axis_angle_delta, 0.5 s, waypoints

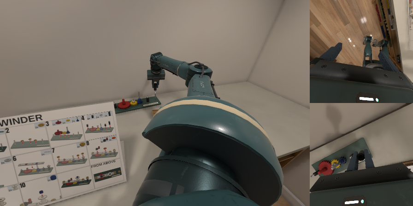R 373 -763 129, 17 -26 -95, -86 -50 -1, 19. L 306 294 338, 0 0 -100, 0 -100 0, 110. Base. Head -66 34. Camera 66 -81 493, 34 -75 -56, -91 -41 0

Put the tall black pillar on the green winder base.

right position: -0.3 0.1 -0.8; rotation: -0.97 -0.14 -0.19 0.7; gripper: 0.9
left position: 0.0 0.0 -0.1
base: 0.0 0.0 0.0
